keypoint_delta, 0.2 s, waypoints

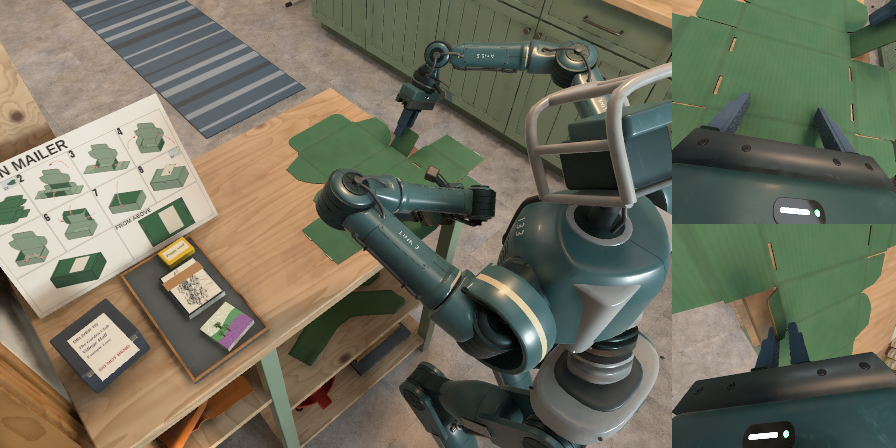R 154 869 1018, -38 86 -33, -65 -50 -57, 14. L 167 893 788, -49 65 58, 77 0 64, 90. Base. Camera 1761, -1 77 63, 100 2 0

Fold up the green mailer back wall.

R495513496494497499502503505 L497507500503506497504508497 B500500500
